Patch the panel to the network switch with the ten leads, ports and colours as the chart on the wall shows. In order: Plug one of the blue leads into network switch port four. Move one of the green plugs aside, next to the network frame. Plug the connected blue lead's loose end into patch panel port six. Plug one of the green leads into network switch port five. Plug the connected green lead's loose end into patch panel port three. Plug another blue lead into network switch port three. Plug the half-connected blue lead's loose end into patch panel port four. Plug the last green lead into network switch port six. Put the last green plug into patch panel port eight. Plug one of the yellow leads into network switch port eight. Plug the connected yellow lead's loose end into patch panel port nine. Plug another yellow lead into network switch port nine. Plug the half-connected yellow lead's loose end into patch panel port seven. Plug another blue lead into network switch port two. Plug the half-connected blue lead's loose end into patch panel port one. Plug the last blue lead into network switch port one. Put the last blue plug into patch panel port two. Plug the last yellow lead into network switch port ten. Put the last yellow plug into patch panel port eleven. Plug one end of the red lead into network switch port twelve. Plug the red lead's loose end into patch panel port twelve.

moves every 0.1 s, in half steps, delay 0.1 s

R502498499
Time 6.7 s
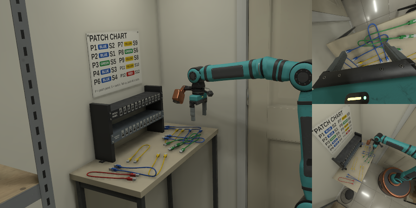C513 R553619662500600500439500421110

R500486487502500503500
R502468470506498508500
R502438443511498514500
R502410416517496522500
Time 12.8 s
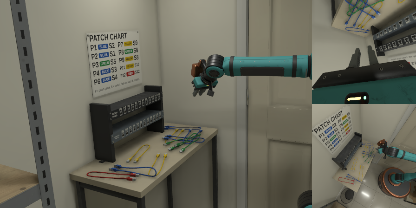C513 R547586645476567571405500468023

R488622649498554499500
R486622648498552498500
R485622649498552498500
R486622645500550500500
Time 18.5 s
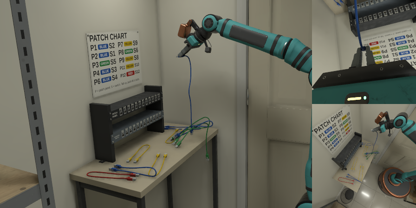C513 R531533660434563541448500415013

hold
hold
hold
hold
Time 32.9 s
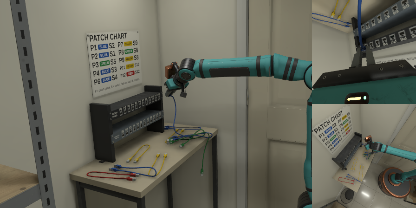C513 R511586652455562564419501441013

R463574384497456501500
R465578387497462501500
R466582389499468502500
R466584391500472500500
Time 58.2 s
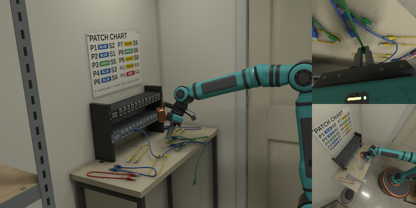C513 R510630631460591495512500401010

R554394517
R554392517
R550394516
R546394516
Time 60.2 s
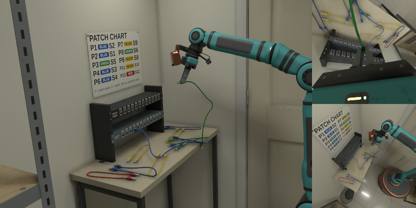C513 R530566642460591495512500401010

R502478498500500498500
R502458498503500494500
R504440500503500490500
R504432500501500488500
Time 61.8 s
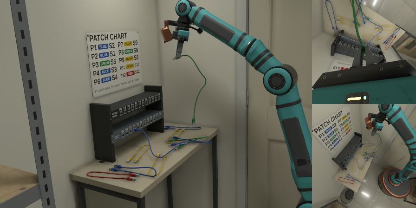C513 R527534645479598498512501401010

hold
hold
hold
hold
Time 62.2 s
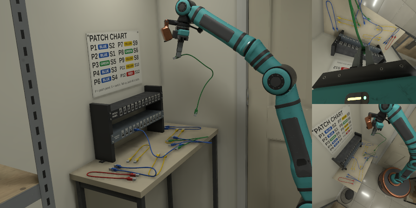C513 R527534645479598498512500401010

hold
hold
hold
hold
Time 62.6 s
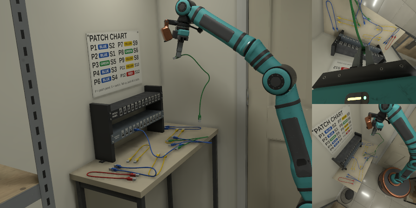C513 R527534645479598498512500401010

hold
hold
hold
hold
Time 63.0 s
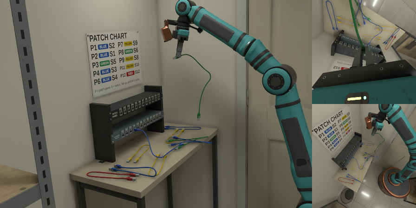C513 R527534645479598498512500401010

hold
R500498504496502503500
R497498510491506507500
R492500519487512510500
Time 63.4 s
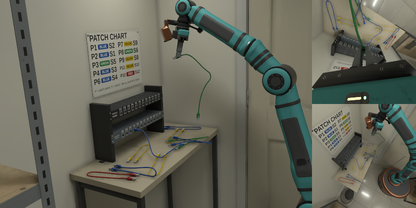C513 R527534645478598497512500401010

R487500529481520512500
R478500540473530511500
R472502552465538512500
R466502565458546513500
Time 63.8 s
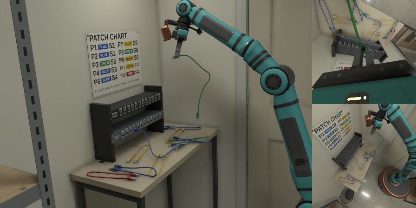C513 R524534650472595489500489401010

R462504575450554513500
R457504584445560519500
R452504591445566523500
R452504592447566529500
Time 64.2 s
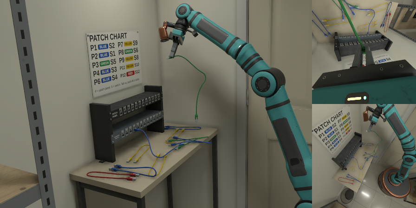C513 R518535662459588475474463411010

R454502587452566533500
R458502578458562534500
R464500567467556531500
R471500555475546528500
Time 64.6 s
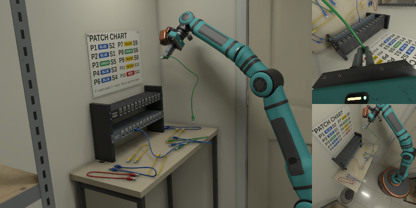C513 R510536676436572472456436437010

R478500544482538523500
R483500530489528517500
R489500518492518512500
R493500510497510508500
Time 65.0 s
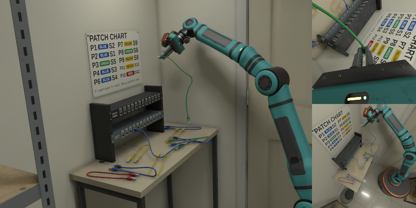C513 R506536683423561479453425453010

hold
hold
R501496496500502500500
R501496496
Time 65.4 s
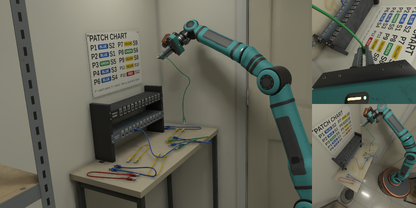C513 R506537684421558481454423455010

hold
hold
hold
hold
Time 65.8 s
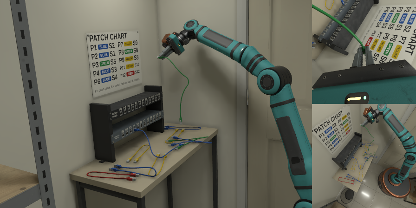C513 R506536684421559481453423456010

R498498496
hold
R500498494
hold
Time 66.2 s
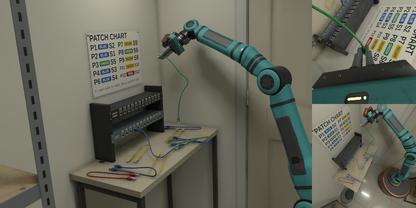C513 R505536684421559481453423456010

hold
hold
hold
R500524497
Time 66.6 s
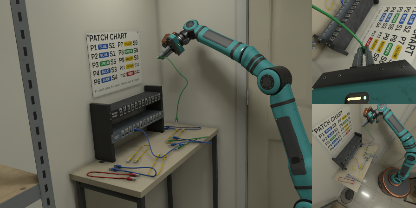C513 R506536684421559481453423456010

R500550497
R500580497
R504598498
R514612497
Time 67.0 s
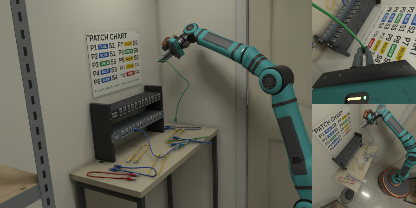C513 R505545684421558481454423456010

R525620497
R541628495
R552632495
R559636496
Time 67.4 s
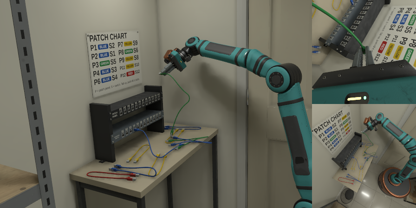C513 R509564684421558481454423456010

R561636494
R555638495
R548640496
R528644497
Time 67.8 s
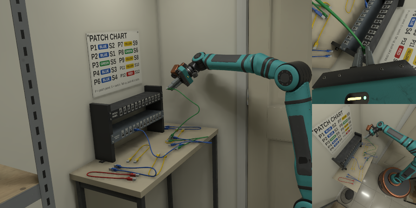C513 R518586683421558481454423456010

R507646498
R482644502
R462642505
R449638507
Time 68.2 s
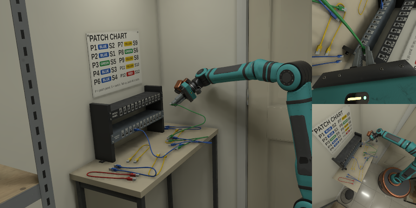C513 R519609684421558481454423456010

R444634507
R448628506
R456618505
R470598502
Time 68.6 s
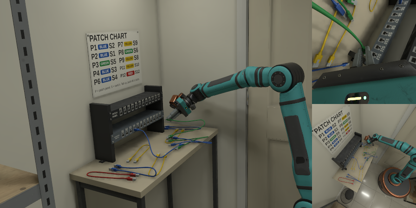C513 R510630685421559481454423456010

R484578499
R494548497
hold
hold
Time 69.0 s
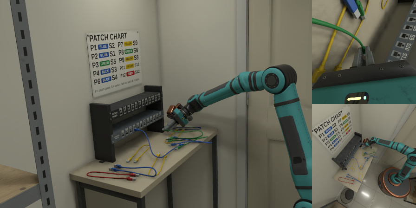C513 R507642686421559481454423456010

hold
hold
R501498499
hold
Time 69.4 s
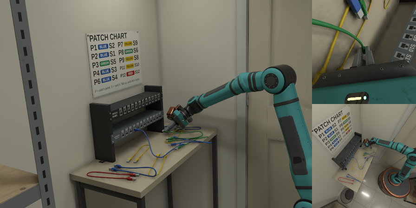C513 R507643686421559481453423456010

hold
hold
R501498499
hold
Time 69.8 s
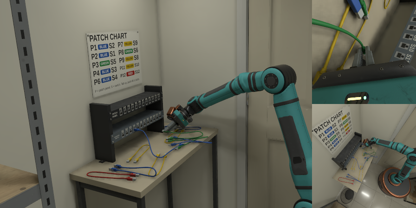C513 R507643686421559481453423456010

hold
R501496499500500500513
hold
hold
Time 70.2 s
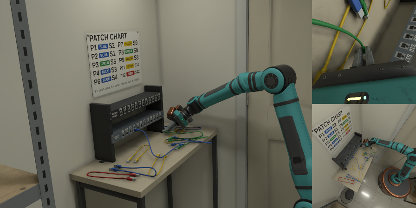C513 R507643686421559481453423456023

hold
hold
R517488500
R538474497503500500500
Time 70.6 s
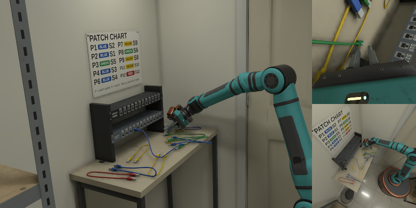C513 R507643686421559481453423456023

R552452480514504488500
R554432455526508475500
R545416427541514462500
R536410411551516451500
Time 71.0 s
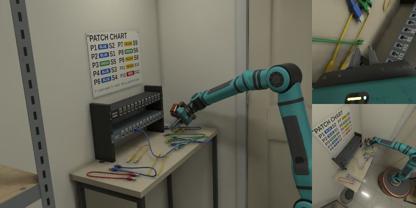C513 R515636682425565487447430451023

R530408401554518449500
R526408398553520448500
R527410390550524450500
R528412379544528456500
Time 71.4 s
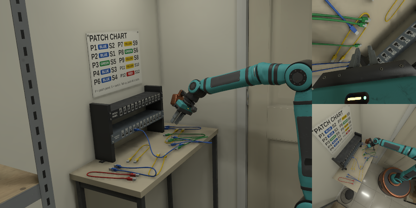C513 R519623667446583514427463443023

R528418371536530462500
R530426364530532468500
R527438374522530474500
R523450395517526480500
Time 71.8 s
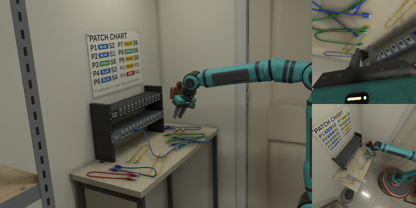C513 R523611646468587538414490451023

R518466425510520485500
hold
R507492481
hold
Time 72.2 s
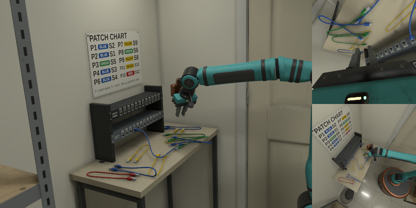C513 R526606635479586546409500459023

hold
hold
hold
R500514500500518500500
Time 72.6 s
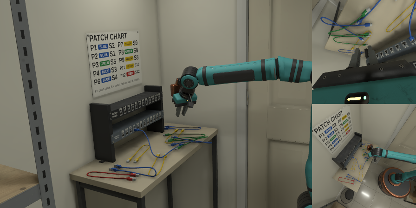C513 R526606634480587546408500460023

R500532500498536499500
R497558501496562498500
R495576502496582499500
R495590503496596499500
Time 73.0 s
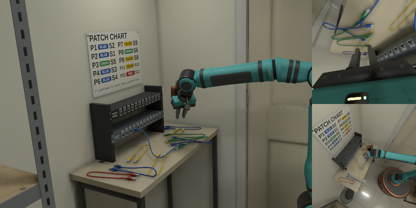C513 R526611635490587548402500480023

R493594503496604499500
R494596502496606500500
R494592503494602501500
R496578501496588501500
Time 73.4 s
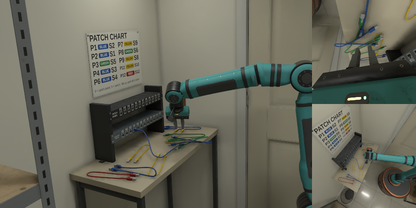C513 R524626635515589544406500534023

R499560503496568502500
R500538500498544501500
hold
hold
